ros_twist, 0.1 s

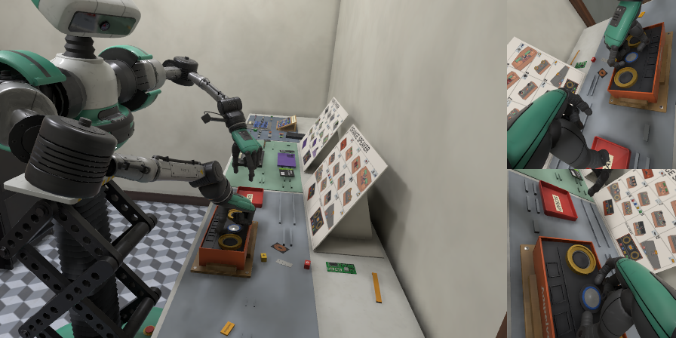R 428 -1 852, 0 0 -100, 60 80 0, 29, tips 16 17 107, 16 77 108, 6 44 67, -10 41 59, -22 40 53. L 404 212 930, 0 0 -100, -77 64 0, 41, tips 15 -9 125, 15 -85 126, 6 -43 74, -10 -40 66, -21 -39 60. Base. Camera 598 -772 1347, -15 92 -37, 98 18 5

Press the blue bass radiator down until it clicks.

right_twist: {linear: {x: 0.000, y: 0.000, z: 0.122}, angular: {x: 0.00, y: 0.00, z: 0.00}}
right_gripper: {position: 0.029}
right_thumb: {thumb_x: 0.000, thumb_y: 0.000, thumb_z: 0.000}
right_index: {index_x: 0.000, index_y: 0.000, index_z: 0.000}
right_middle: {middle_x: 0.000, middle_y: 0.001, middle_z: 0.016}
right_ring: {ring_x: 0.000, ring_y: -0.007, ring_z: 0.020}
right_little: {little_x: 0.000, little_y: 0.002, little_z: 0.014}
left_twist: {linear: {x: 0.000, y: 0.000, z: 0.000}, angular: {x: 0.00, y: 0.00, z: 0.00}}
left_gripper: {position: 0.040}
left_thumb: {thumb_x: 0.000, thumb_y: 0.000, thumb_z: 0.000}
left_index: {index_x: 0.000, index_y: 0.000, index_z: 0.000}
left_middle: {middle_x: 0.000, middle_y: 0.000, middle_z: 0.000}
left_ring: {ring_x: 0.000, ring_y: 0.000, ring_z: 0.000}
left_little: {little_x: 0.000, little_y: 0.000, little_z: 0.000}
cmd_vel: {linear: {x: 0.000, y: 0.000}, angular: {z: 0.00}}
